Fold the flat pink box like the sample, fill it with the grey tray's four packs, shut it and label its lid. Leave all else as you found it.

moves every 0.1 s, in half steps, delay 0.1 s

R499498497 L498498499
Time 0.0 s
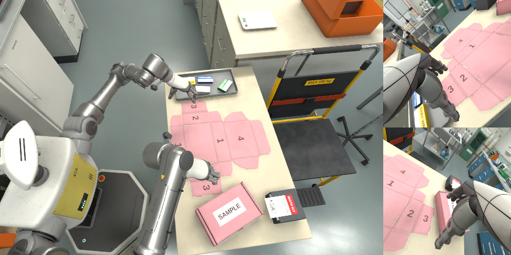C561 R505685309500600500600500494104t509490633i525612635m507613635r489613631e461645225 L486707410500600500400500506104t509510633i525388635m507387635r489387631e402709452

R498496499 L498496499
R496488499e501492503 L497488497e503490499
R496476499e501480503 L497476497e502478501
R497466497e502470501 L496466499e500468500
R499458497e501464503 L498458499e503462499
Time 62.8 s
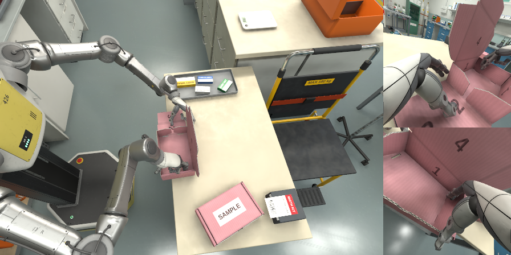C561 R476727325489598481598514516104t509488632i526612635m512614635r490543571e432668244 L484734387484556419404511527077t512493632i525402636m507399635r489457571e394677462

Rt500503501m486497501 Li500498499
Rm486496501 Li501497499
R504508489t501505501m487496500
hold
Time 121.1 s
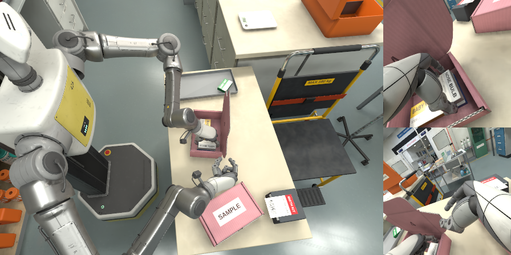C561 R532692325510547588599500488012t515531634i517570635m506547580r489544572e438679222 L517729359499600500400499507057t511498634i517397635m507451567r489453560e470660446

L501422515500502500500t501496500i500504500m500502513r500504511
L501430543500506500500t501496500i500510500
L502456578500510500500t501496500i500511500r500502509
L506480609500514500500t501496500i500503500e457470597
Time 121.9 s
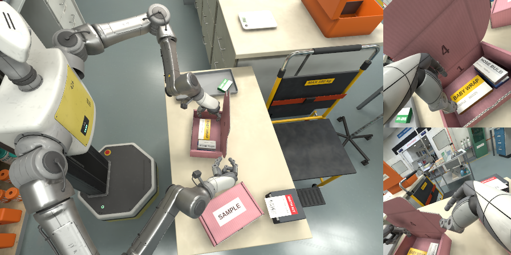C561 R532692325510547588599500488012t515531634i517570635m506547580r489544572e438679222 L520714391500600500403500522047t511493634i517406636m507453580r489456571e458645473

L510500632499518502500t500497500i500502500r500501500
L517498629500518500500t500501500i500498500r500500501
L530500625500516500500
Re504500501 L543504617500516500500m500501500e478458517
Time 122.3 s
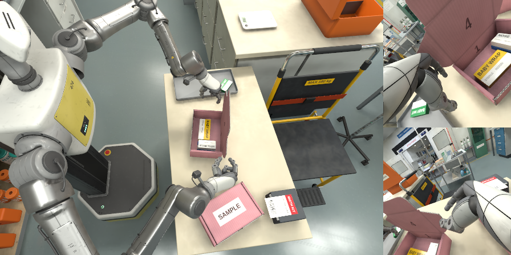C561 R532692325510547588599500488012t515531634i517570635m506547580r489544572e438679222 L524715422499600500407500537045t512491634i516407636m507452580r489457572e441636491

L559508610500518500500
L571508606502518501500
L579508603503518499500
L580506599503516499500
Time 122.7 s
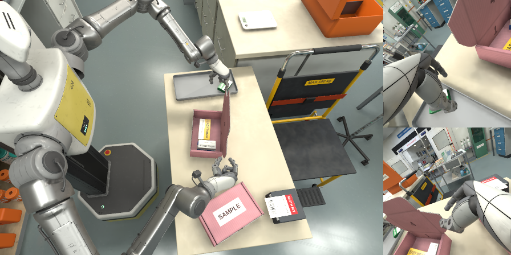C561 R532692325510547588599500488012t515531634i517570635m506547580r489544572e438679222 L537717443499600500412499547045t512492634i516407636m507453580r489457572e442628490

L561504577501514498500
L526502538
hold
hold
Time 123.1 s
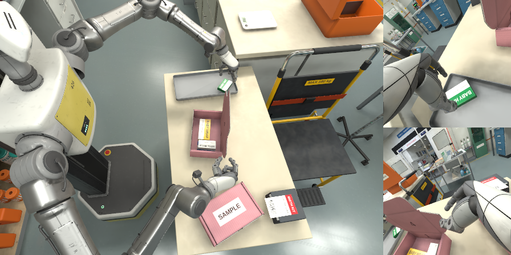C561 R533692325510547588599500488012t515531634i517570635m506547580r489544572e438679222 L548718456500600499416500554045t512492634i516407636m507453580r489457572e448632485

hold
hold
hold
R499498502 L496500499
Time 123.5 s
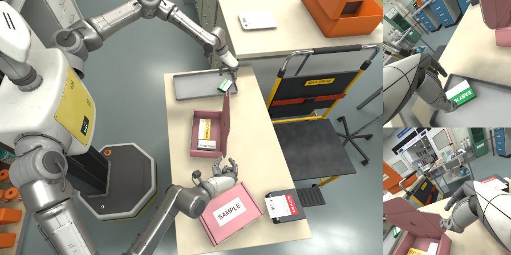C561 R533692325510547588599500488012t515531634i517570635m506547580r489544572e438679222 L548718456500600500416500554045t512492634i516407636m507453580r489457572e448632485

L496500499
hold
hold
L498536499
L498570499
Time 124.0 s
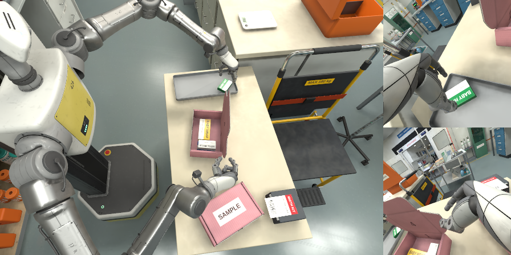C561 R533692325510547588599500488012t515531634i517570635m506547580r489544572e438679223 L547718456500600500416500554045t512492634i516407636m507453580r489457572e448632485

L496574499
L498552499i500501500
L496528499t501496500i500504500
L496510499t501493500i500508500
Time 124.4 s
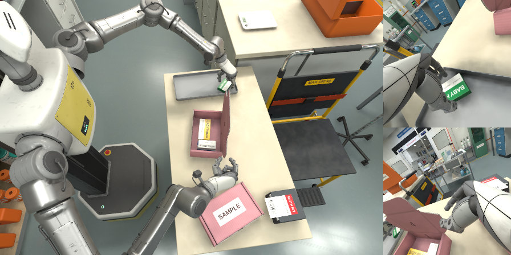C561 R533692325510547588599500488012t515531634i517570635m506547580r489544572e438679223 L548732455499600500416500554045t512492634i516407636m507453580r489457572e450641483

L498502499t502490500i500510500
Lt502491500i500504500
Lt500499500i500504500
Li500505499r500500499
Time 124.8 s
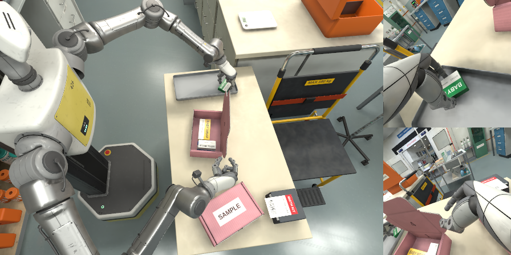C561 R533692325510547588599500488012t515531634i517570635m506547580r489544572e438679223 L548734455500600500416500554033t513483634i516415636m507453580r489457572e450643483

L496490499t500496500i501510499m500500497r500500497
L496478500t500489499i501513498
L497450501t500487498m500500496r500500497e499472504
L498430499t501485498i501512498m500500497r500500497e498458506
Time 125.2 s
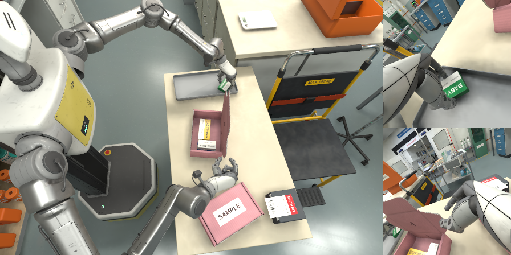C561 R533692325510547588599500488012t515531634i517570635m506547580r489544572e438679223 L547732455500600500416500554033t513485634i517419635m507453578r489456569e450641483

L496446499t501486498m500500497r500500497
Lt501486498i501513498m500500497r500500497
Lt500486498m500500497r500500497
Lt500487498m500500497r500499497
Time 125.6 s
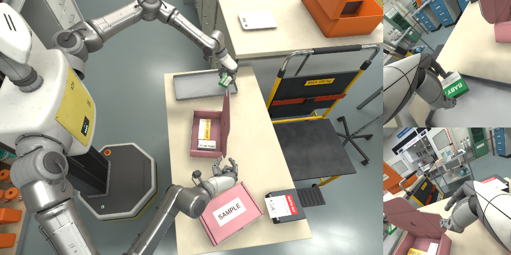C561 R533691325510547588599500488012t515531634i517570635m506547580r489544572e438679222 L547722455500600500416500554032t513484634i516419635m507453574r489456566e448635485

R497500501 L495492496t500487499m500500497r500499497
L483464483500496500500t500487499m500500497r500499497
L468438466500492500500t500487498m500499497r500499498
L447448443500486500500t500486498
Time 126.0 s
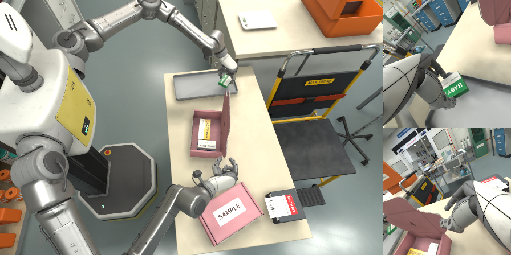C561 R533692325510547588599500488012t515531634i517570635m506547580r489544572e438679222 L546720454500600500415500553032t513484634i516419635m507453570r489455562e447632485

L427480423500482500500t500486498r500498499
L415500408499480502500t500487498m500499499
L412504400497478501500t500487498
R499498502 L423502394498478499500t500487498
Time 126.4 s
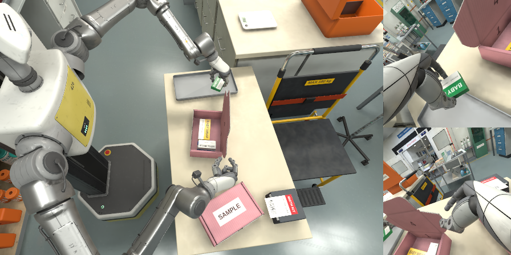C561 R533692325510547588599500488012t515531634i517570635m506547580r489544572e438679222 L530713436499600501409499541032t513484634i516419635m507452568r489453560e439626492

L436498386498478499500t500487498
L456498379497476501500t500487498
R500500500 L474500372499476502500t500487499
L484500368500478500500t500487499e580536424
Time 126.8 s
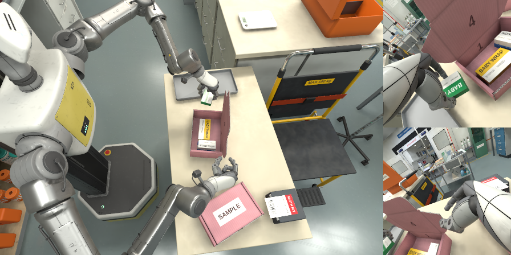C561 R533692325510547588599500488012t515531634i517570635m506547580r489544572e438679223 L519713415500600500404500526033t513484634i516419635m507451568r489453560e443634489

L487500367500478500500t500487499e584532408
L489510387500482500500t500486498e569536413
L491524415500486500500t500486498e552538426
L494544453500492500500t500486498e529542451
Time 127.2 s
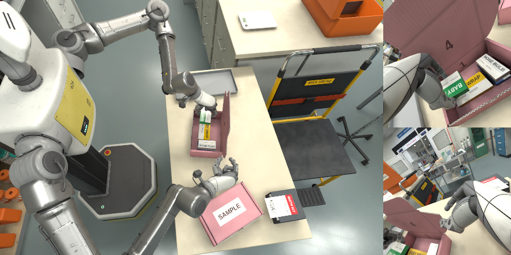C561 R533692325510547588599500488012t515531634i517570635m506547580r489544572e438679223 L516714388499600500401499511033t513484634i516419635m507451568r489453560e459642472

L496560483t500487498e509548476
L497556501t500487498e500542489
L497540503t500488498i501512498
L497524501t500495500i501505500
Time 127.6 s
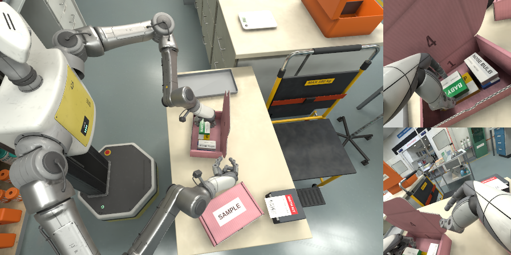C561 R533692325510547588599500488012t515531634i517570635m506547580r489544572e438679223 L516725382499600500400499507033t513484634i516419635m507451568r489453560e463650465

L499510502t500500501i500499500
L499502502t500501500
R497498501 Li500499500
L497498501t500500499i500499500
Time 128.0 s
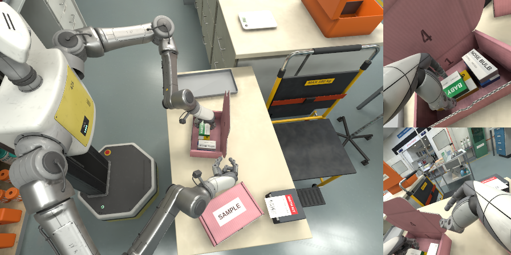C561 R533692325510547588599500488012t515531634i517570635m506547580r489544572e438679223 L516729382499600500400499507035t513486634i516417635m507451568r489453560e462653465

L497492501t500501500i500498500
L499462504t499505500i500493500m500501502r500501502
L498424506498500499500t500499500i500501500m500502512r500503511
L500414534485498501500t501494500i500506500m500501512r500503511e471448553
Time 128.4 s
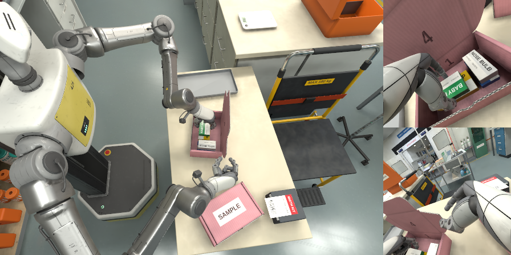C561 R533692325510547588599500488012t515531634i517570635m506547580r489544572e438679223 L516726382499600500400499507038t512488634i516414635m507452568r489453561e462651466

L502426574466498500500t502490500i500511500m500500509e431460598
L505444611450498502500t502489500i500511500e392474626
L503456632441498503500t501491500i500506500e369482626
L507458640437498504500t501493501i500506500e365474607
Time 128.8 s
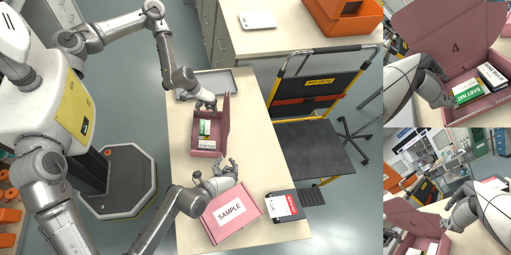C561 R533692325510547588599500488012t515531634i517570635m506547580r489544572e438679223 L517711394499598479400500506025t514480634i516423636m507453580r489456571e449642484

L506460635435498503500i500502500e387458577
L515464602444496500500t500498499i501508498m500500499r500500499
L525472559460496500500t500499500i500502500m500500501r500501500
L529482524470498501500t501497500r500501500
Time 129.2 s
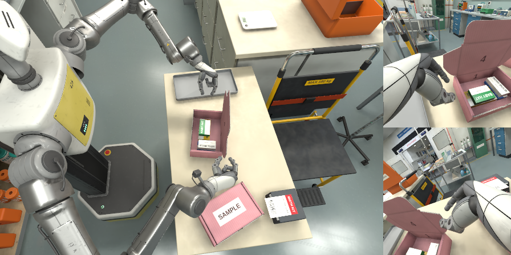C561 R532692326510547588599500488012t515531634i517570635m506547580r489544572e438679223 L519701420498577436400501504014t515473634i517430635m507453580r489456571e426633500

L532484517474498501500t500495500i500501500m500499500r500500499e558400456
L545480517472496500500t500499500i499500500m500499500r500499500e579392434
L579466506461496500500t500499500e592440421
L588468488458498503500r500500501e585506434
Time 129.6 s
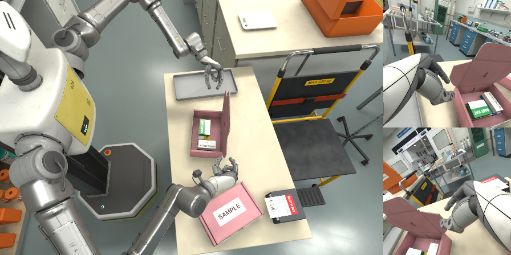C561 R533692325510547588599500488012t515531634i517570635m506547580r489544572e438679223 L527697423499564423400501502011t515469634i517430635m507453580r489457571e436617493

L554482486473500503500m500501500
hold
hold
hold
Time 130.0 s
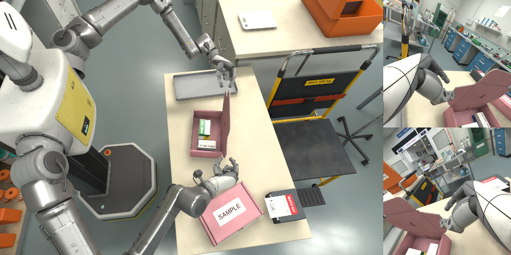C561 R533692326510547588599500488012t515531634i517570635m506547580r489544572e438679223 L540692421498547412400500502012t515469634i516429636m507453580r489457572e446618484

L498500499
hold
R500500500
hold
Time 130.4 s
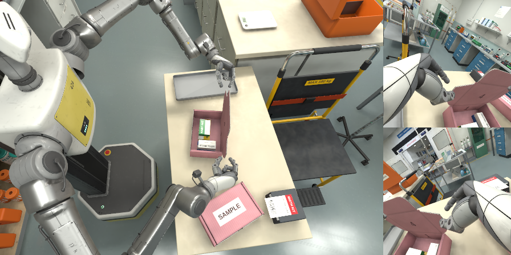C561 R533692325510547588599500488012t515531634i517570635m506547580r489544572e438679223 L539692421498547412400500502012t515469634i516429636m507453580r489457572e446618485

hold
R499506515 L497506484
R503514531 L497516469
R505518538 L497520463
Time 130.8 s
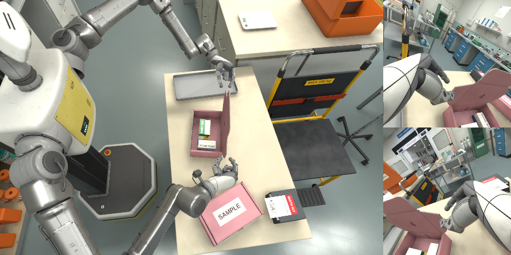C561 R533692326510547588599500488012t515531634i517570635m506547580r489544572e439680224 L539693420499547412400500502012t515469634i516429636m507453580r489457572e447619484

R504516534 L498518465
R500508522 L498508476e504528501
R497502507 Le490540515
Le484542520
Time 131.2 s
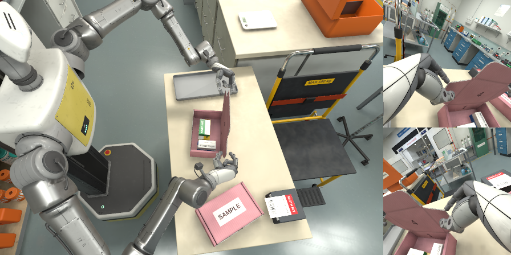C561 R534696333510547588599500488012t515531634i517570635m506547580r489544572e441686229 L539697413498547412400500502012t515469634i516429636m507453580r489457572e448624484

R497498501t500501500i500499500 L496500500t500498500i500502500e491536512
R500500506t501504500i500496500 L498502495t501495500i501505500e493530508
R500506511 L498504489t501495500i501505500e499526502
R500504511i500496500 L498504489t501495500i501506500
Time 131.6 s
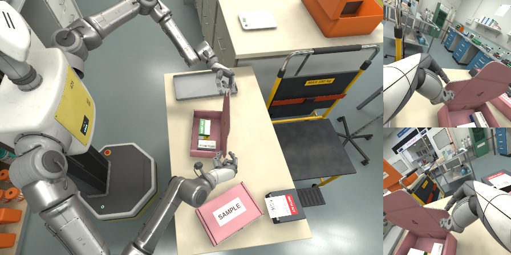C561 R534696334510547588599500488010t515532634i517569635m506547580r489544572e442687230 L539697412498547412400500502009t516468634i516431636m507453580r489457572e444631488

R498500506t500503500i500496500 L497500490t501496500i501505500
R497500503i500496500 Lt500496500i500505500
Rt500503500i500496500 Lt501496500i500505500
Rt500503500i500496500 Lt501496500i500505500
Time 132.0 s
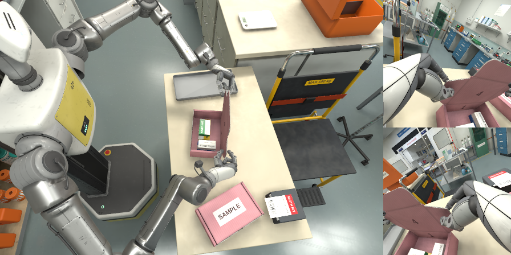C561 R534697335510547588599500488003t516536634i517564635m506547580r489544572e442688231 L539698411498547412400500502000t516462634i518438636m507453580r489457572e444633488

Rt500503500i500496500 L498500499500498500500t501496500i501506500
R496498500500506500500t501503500i501495500 L497500497498492499500t501496500
R493498502500512500500t501503500i501495500 L494498498498488499500t500497499i501504499
R490498503500516500500t501503501i501496500 L490502486500488500500t501491496i502510496m500500498r500500498
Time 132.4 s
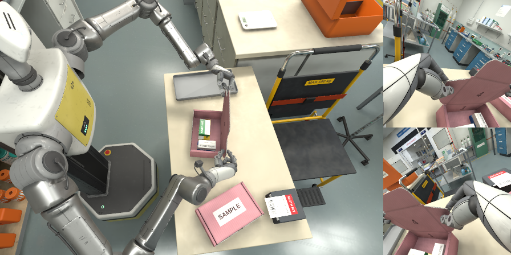C561 R534697335512547588599500487000t517539634i517559636m506547580r489544572e442689232 L539698410501547412400500499000t517459635i518442636m507453580r489457572e443636490

R491498501500516500500t501503501i500500499 L490500486500486500500t502485494i503516493m500500496r500500497
R493498502500516500500t500502499i500496498 L489498502500484500500t502483494i503517493r500500497e439650509
R493500502500516500500t501508496i502490496m500500498r500500498 L490496509500484500500t501484494m500500497r500500497e448628495
R491500501500518500500t501514494i503483494m500500496r500500497 L489496507500480500500t502484494m500500497r500500497e459608484
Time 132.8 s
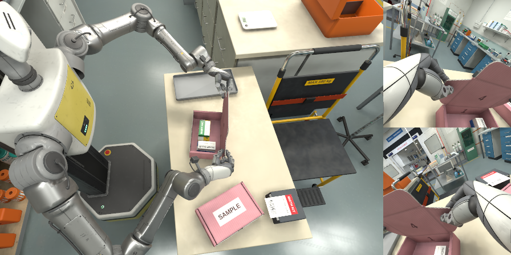C561 R533697335521547586597500475000t517541635i518558635m506547580r489544572e438697236 L538698409509547412401500489000t517457634i520444636m507453577r489457569e432660494

R484500503498532499500t502516494i503483494r500500497 L485498499501466498500t502485494i499517492m500500497r500500497
R478498507498548499500t502516494m500500497r500500497e481580585 L479498494499452497500t502485494m500500497r500500497e443668431
R468500516501558498500t501516494m501500497r500500497e482586611 L469498491497442497500t502486495m500500497r500499497e447670403
R465500523501560498500t502516494m501500497r500500497 L463498484499440497500e460648386
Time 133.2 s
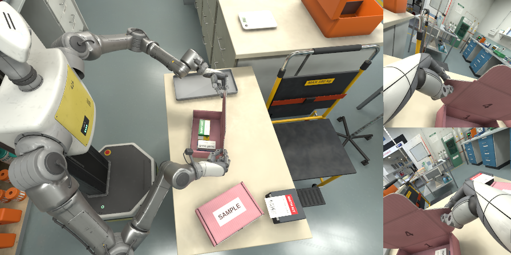C561 R531697336541548578589500454000t517541634i521555636m506547576r489544568e435709247 L536698410529548417406499466000t518456633i522443636m507453573r489456565e421689487

R464502533500558500500t502516494m500500497r500500497 L462500471499440497500m500500497r500499497e475622375
R466504545500558500500t502515495i500484493m500500497r500501497 L462502458499442497500
R472504558500554500500 L467502440499446497500
R476506568501548498500t502511496i499481492m500500497r500501497 L471504429499454497500t503489496i499520492m500499498r500499499e513560364
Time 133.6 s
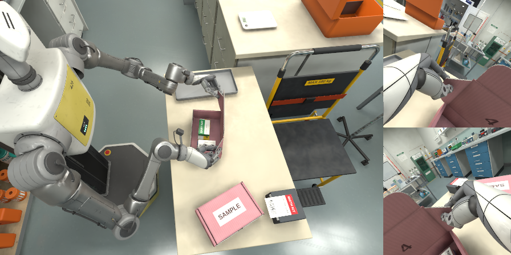C561 R525698340570547553561500420000t518544633i523557636m507547572r489544564e432723275 L530698408563548438430500429000t518454633i522441636m507453570r489455562e413715463

R471514555502532494500i495479491m500500497 L467514440496470494500e492542407
R462526537504516489500 L461526462493486491500t504486494m500498499r500498499e460532453
R458538520505502487500t504514495i496479490m500501498r500501499 L456538475493500489500t505486495i500522491e437526487
R458548510504496489500t504514495i499479491 L458546482494508487500t505486494e426522504
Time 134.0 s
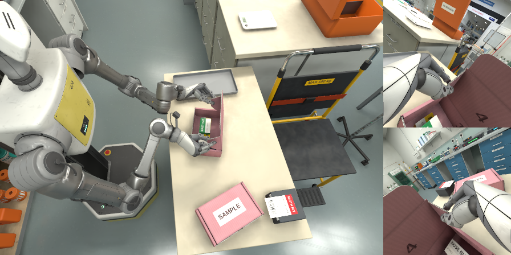C561 R519700349584543534537500407000t517542634i522558637m507547569r489545561e430727294 L523701401579543456452500412000t517457634i522439637m507452568r489454561e409726443

R462556505504496491500t504514495i501480491m500501499r500501499 L463554486493508489500t505485494i499523490e427518506
R464560504503498493500t505513495i503480492 L466556487495504492500t506485495i498524490e434514499
R471562498501502496500t505514495i500479491 L472558494497500497500t506485494e444510496
R476556491500502500500t505515494i496478490 L478554500498498499500t506485495i502520492e456508496
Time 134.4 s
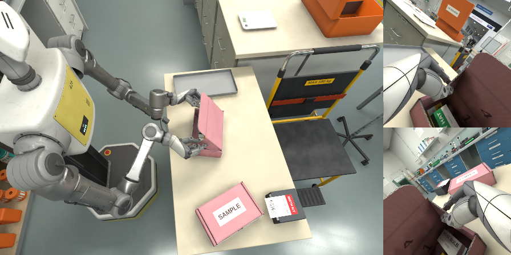C561 R511710349588534534536499407000t517541634i525559637m507548568r489546560e419731289 L514711401583535455452500412000t517457634i518440636m507451568r489453560e393730442

R486538492499500502500t506516494i496478490 L488534498t506485495e477504500
Rt507517494i501482492 Lt506484494
Rt507518494i501484493 Lt507483494i503516493
Rt507518494i501485494 Lt507483494
